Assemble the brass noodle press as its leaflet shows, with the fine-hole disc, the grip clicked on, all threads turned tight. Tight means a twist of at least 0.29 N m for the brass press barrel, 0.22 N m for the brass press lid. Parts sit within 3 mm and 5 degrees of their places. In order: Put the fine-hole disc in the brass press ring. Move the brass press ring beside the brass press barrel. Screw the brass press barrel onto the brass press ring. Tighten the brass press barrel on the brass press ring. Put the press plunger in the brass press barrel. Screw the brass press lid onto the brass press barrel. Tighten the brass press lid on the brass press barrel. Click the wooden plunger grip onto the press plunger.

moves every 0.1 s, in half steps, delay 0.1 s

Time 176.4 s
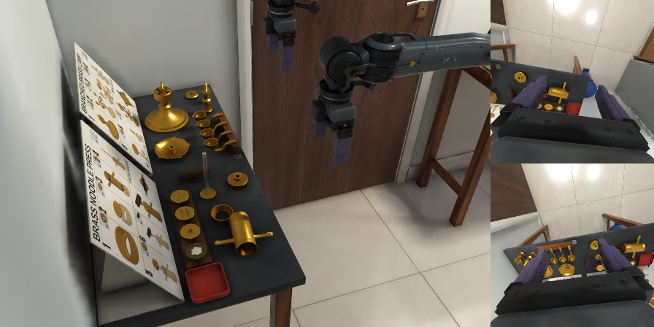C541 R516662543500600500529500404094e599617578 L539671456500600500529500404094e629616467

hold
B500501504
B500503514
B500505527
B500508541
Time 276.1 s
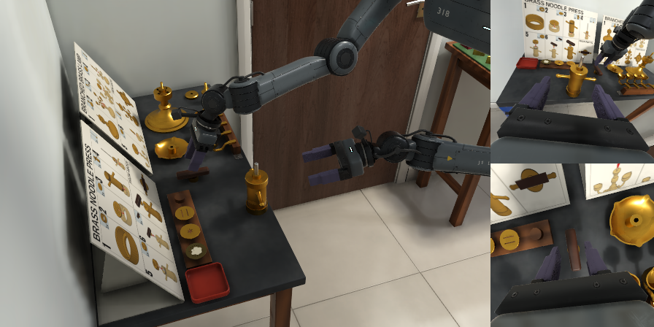C541 R452728511461591489475500597046e554661546 L530703477404526493493500600080e668685452

R502540500
R500530500
R500520500
R500510500
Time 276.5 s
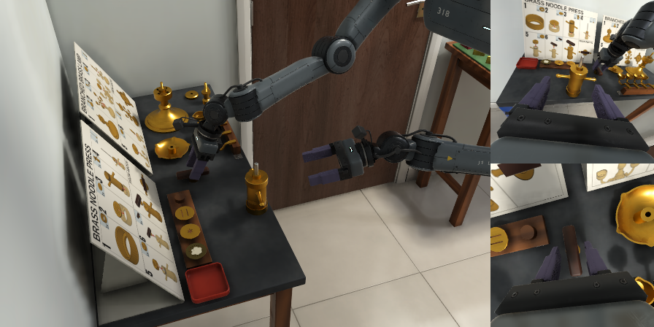C541 R452734511461591490475500597046e553660546 L530703477404526493493500600080e668685452

R500504500
hold
hold
R500500500502500502460
R500500500502500500460
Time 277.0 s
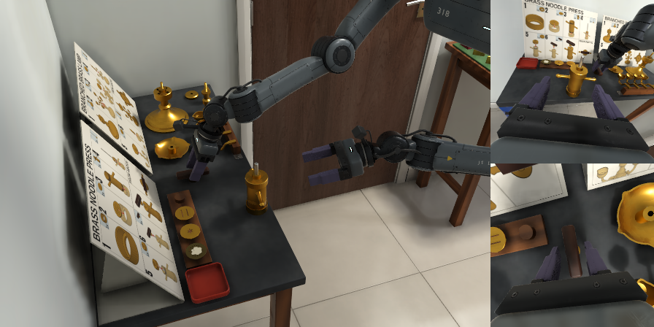C541 R452735511460591490475500597046e552660546 L530703477404526493493500600080e668685452

R500502500500500500460
hold
R502500500 L500500502
R502500500500500500462
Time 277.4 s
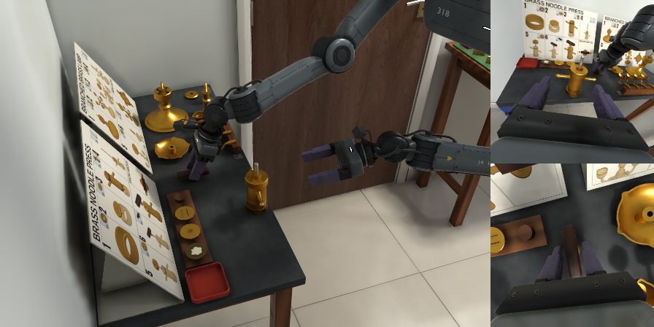C541 R452735511460591490475500597024e553660546 L530703477404526493493500600080e668685452

R500500500
hold
hold
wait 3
R506472496502490498500
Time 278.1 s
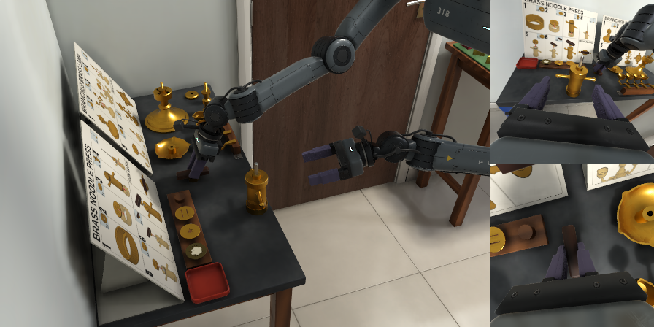C541 R452735511460591490475500597023e553660546 L530703477404526493493500600080e668685452

R516442489504476496500e518518501
R527416479508458492500e516520507
R539400474510442490500
R545390470508432490500
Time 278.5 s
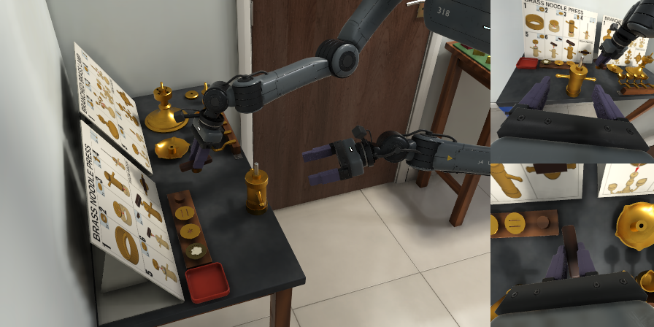C541 R457721508467593486453497588023e556663547 L530703477404526493493500600080e668685452

R549392468504428490500
R554402464502426490500
R564416457500426492500
R580442446496426496500
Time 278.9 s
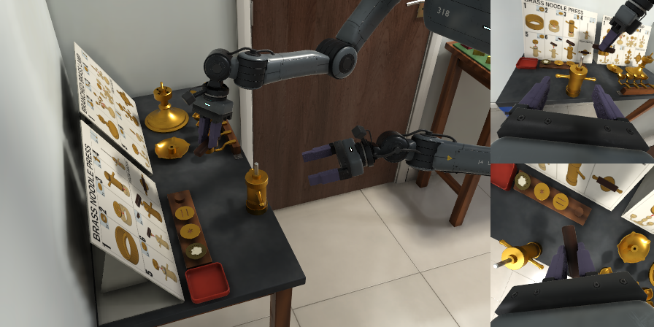C541 R470697499486595474411499546023e555665549 L530703477404525493493500600080e668685452

R595468438492426498500
R603488433488428499500
R601494435486432501500
R584500446488444501500
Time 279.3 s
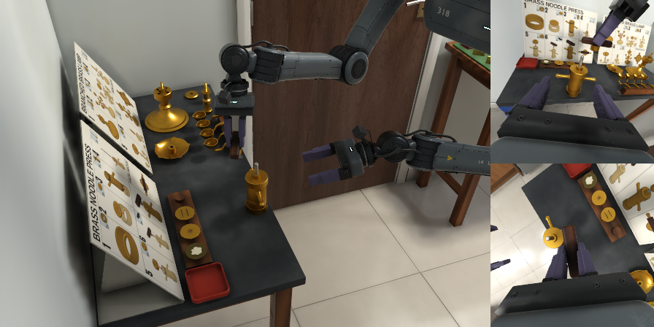C541 R488693487501593464400501500023e562668545 L530703477404526493493500600080e668685452

R560502461490460500500
R531502479494478500500
hold
R500500500
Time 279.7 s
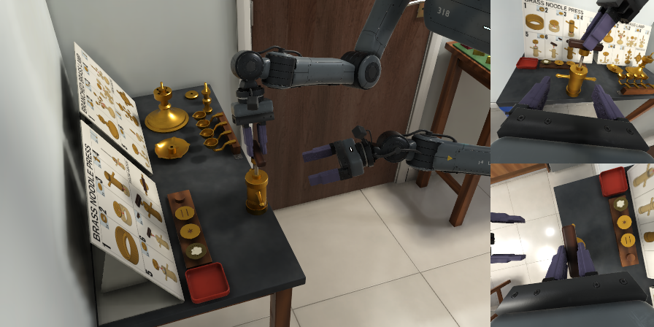C541 R499693480510591460403499475023e570669540 L530703477404526493493500600080e668685452

hold
hold
R498502500500508500500
R498504500500514500500
R498508502500510500500
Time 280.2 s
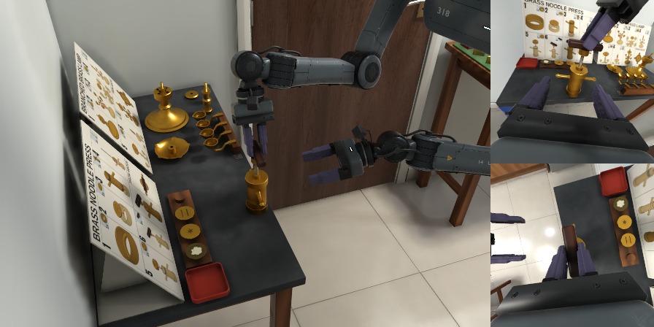C541 R499693480509591460403499477023e570669541 L530703477404526493493500600080e668685452

R500510500500504500500
R500514500498502500500
R500516500
R500516500
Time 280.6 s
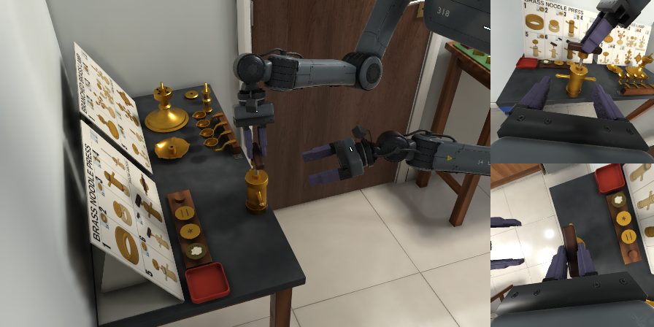C541 R499696480507591459402499482023e572671541 L530703477404526493493500600080e668685452

R500514500
R500508500
hold
hold
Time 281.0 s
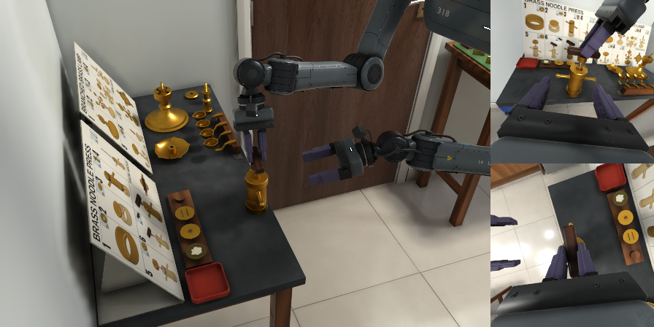C541 R499698480507591459402499482023e573671541 L530703477404526493493500600080e668685452

R500508500
R500516500
R502522500
R502528500
R504528502
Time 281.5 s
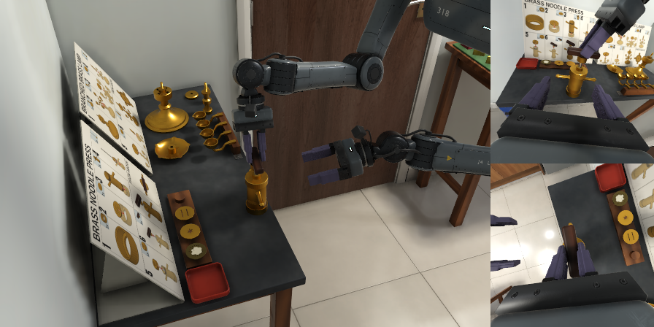C541 R498699480507591458402499482023e573671541 L529703477404525493493500600080e668685452

R504524502
R504516502
R504504502
R502488502
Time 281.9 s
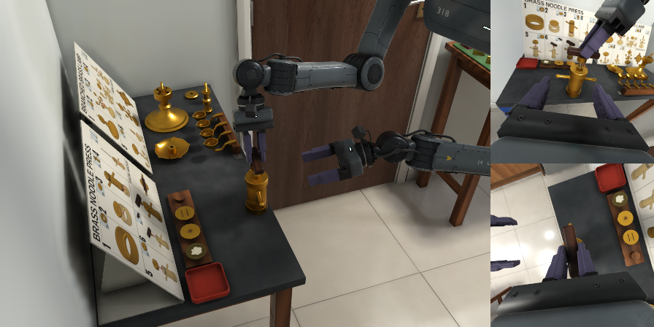C541 R498699480507590458402499482023e573671541 L530703477404525493493500600080e668685452

R502470502
R500458500502500500500
R498464500
R498478502
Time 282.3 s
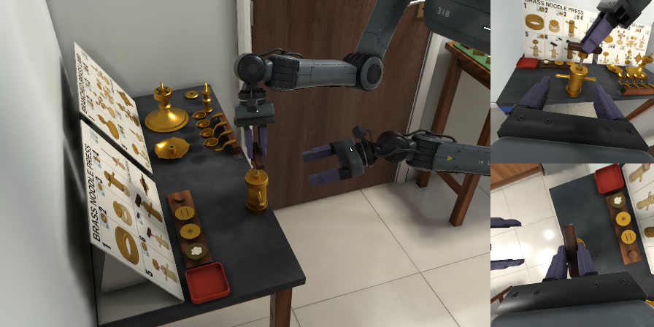C541 R499694480506591458402499482023e572671541 L530703477404525493493500600080e668685452

hold
hold
hold
R500510502
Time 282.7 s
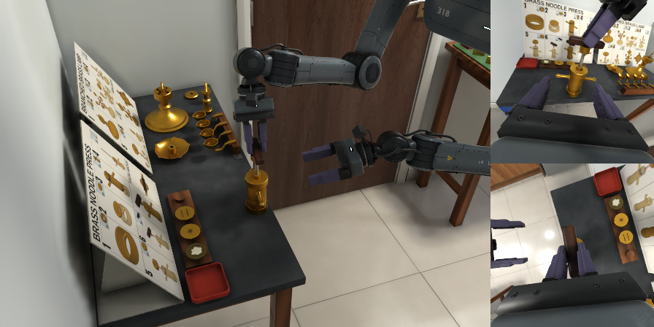C541 R499691480507591458402499482023e571670541 L530703477404526493493500600080e668685452

R500524502
R500530502
R500528500 L500500500
R500520500
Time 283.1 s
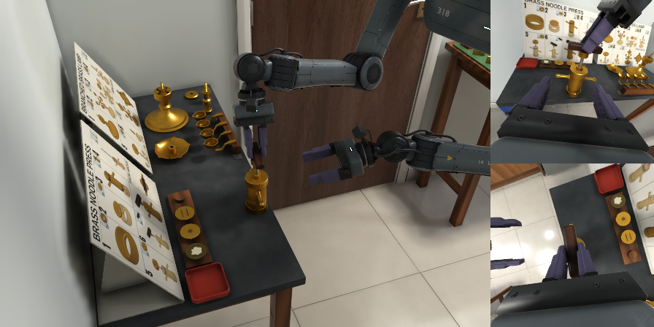C541 R499697480507591458402499482023e572671541 L530703477404526493493500600080e668685452

R500510502
hold
hold
R500502500502500500523
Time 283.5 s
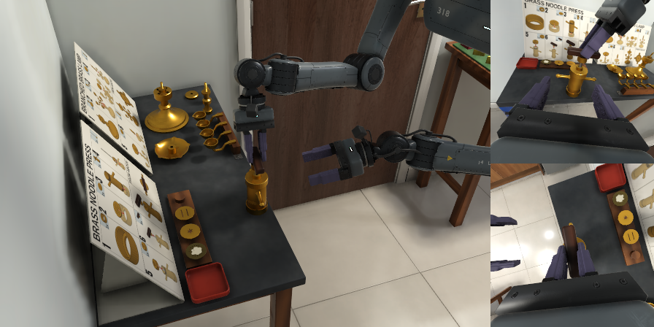C541 R499699480506591458402499482023e573671541 L530703477404526493493500600080e668685452

hold
hold
hold
hold
hold
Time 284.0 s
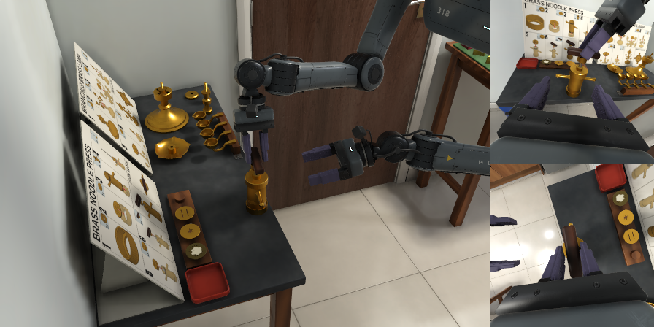C541 R499699480507591459402499482045e573671541 L530703477404526493493500600080e668685452

R500496502
R500482508
R503468514498500502500
R502476510
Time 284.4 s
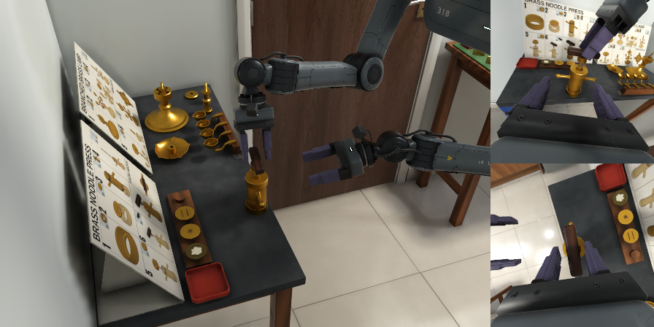C541 R499696481506591459402499482046e572672542 L530703477404526493493500600080e668685452

hold
Re490496502
hold
R504486510496502502524e496506510
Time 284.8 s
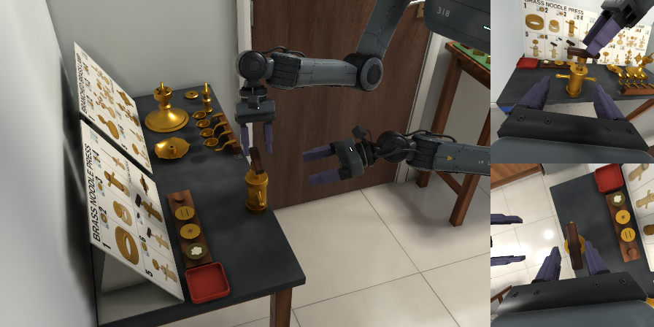C541 R499694482506591458402498482046e572672542 L530703477404526493493500600080e668685452

R519464527492502506500
R534454541489502513500
R544454546483504517500
R546462544483504517500
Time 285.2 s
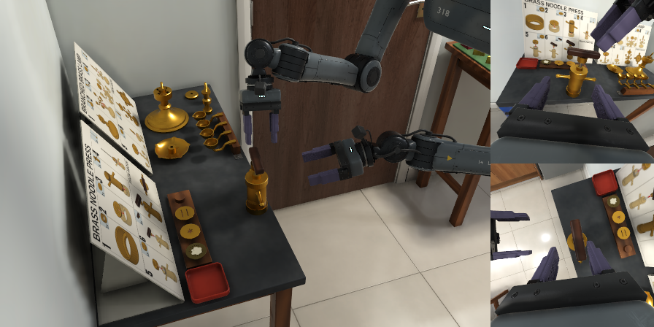C541 R503688487500588453402492484061e574676547 L530703477404526493493500600080e668685452

R540470536487502513500
R525480523490502508500
R510490510
hold
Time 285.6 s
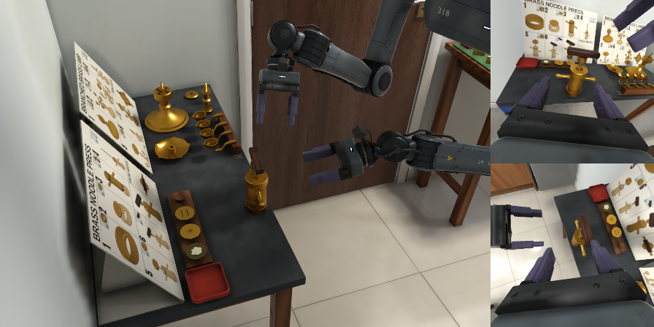C541 R511681495490582444403480488070e584683553 L530703477404526493493500600080e668685452

hold
hold
hold
hold
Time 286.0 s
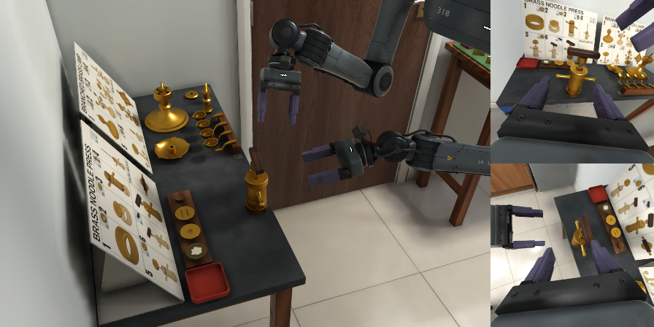C541 R511681495490582444403480488070e584684554 L530703477404526493493500600080e668685452

hold
hold
hold
hold
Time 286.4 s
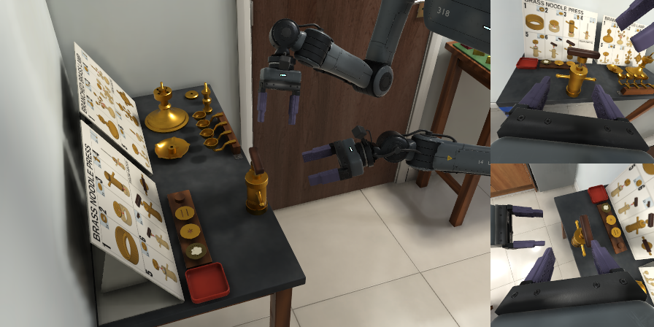C541 R511681495490582444403480488070e584684554 L530703477404526493493500600080e668685452

hold
hold
hold
hold
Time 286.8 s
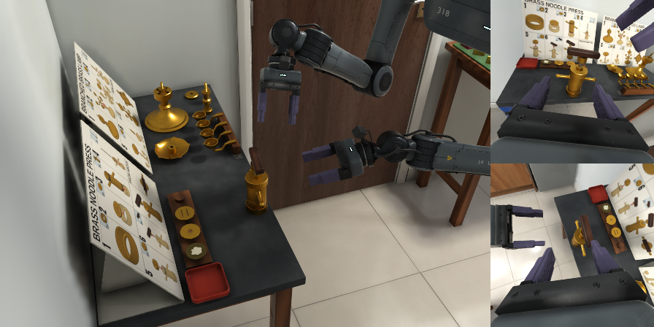C541 R511681495490582444403480488070e584684554 L530703477404526493493500600080e668685452

done
